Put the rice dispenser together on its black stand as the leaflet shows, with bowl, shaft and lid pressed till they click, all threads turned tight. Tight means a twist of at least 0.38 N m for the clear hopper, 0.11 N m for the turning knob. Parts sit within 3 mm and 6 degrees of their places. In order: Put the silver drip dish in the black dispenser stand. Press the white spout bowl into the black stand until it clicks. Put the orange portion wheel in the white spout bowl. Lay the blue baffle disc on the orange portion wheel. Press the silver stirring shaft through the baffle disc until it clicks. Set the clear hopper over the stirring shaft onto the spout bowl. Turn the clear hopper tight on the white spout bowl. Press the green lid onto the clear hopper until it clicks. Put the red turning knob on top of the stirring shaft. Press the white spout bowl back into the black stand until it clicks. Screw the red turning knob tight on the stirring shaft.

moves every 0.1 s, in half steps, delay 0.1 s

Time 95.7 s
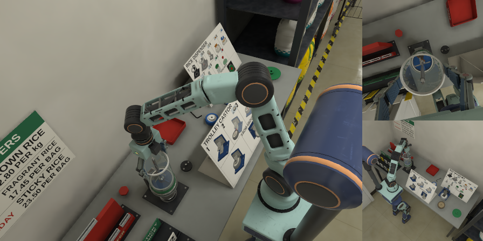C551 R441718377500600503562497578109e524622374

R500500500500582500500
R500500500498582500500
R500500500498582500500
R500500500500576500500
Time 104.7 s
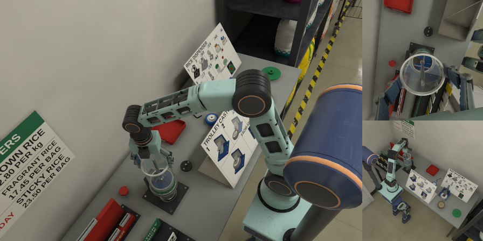C551 R441719377501600501600499492109e522621365

R498502500498528498500
R500502500498516498500
hold
hold
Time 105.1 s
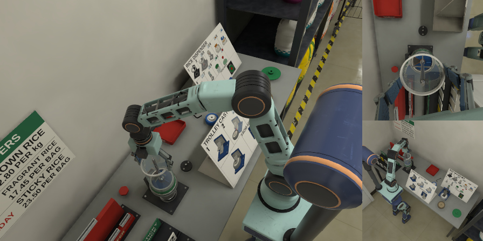C551 R441719377501600501597499474109e522621365

R500502498498504498511
hold
R498500500
R500498502500500500500
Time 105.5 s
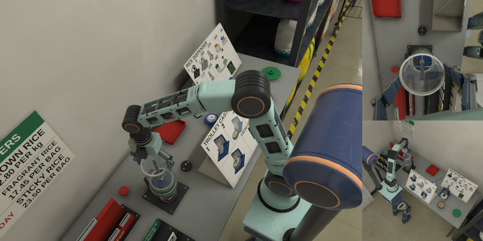C551 R441720377501600501596499473120e522621365

hold
R500500500
hold
hold
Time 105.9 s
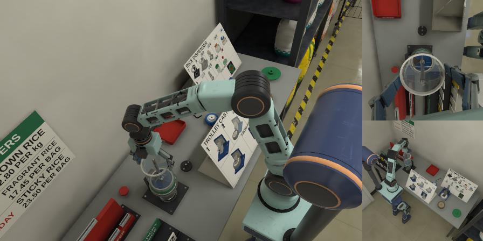C551 R441719377501600501596499473120e522621365

hold
R500478500
R500454500
R498440500
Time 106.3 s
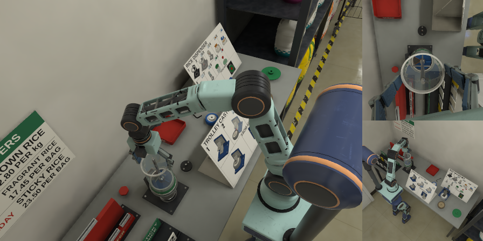C551 R441716377501600501596499473120e522621365

R499436504500500500460
R503438515500500500460
R510446531500500500460
R522466560500500502460
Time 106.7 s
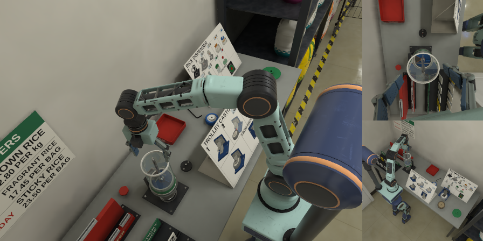C551 R441703379501600501596499472108e525620363

R535486587501500504460
R545502601503500507468
R544508603504500509500
R545512601504500509500
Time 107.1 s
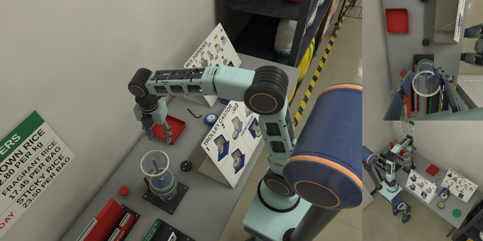C551 R449700397497600501596503473056e531618364

R545514601506500511500
R545516599508500512500
R547514599510500512500
R547514599512500513500
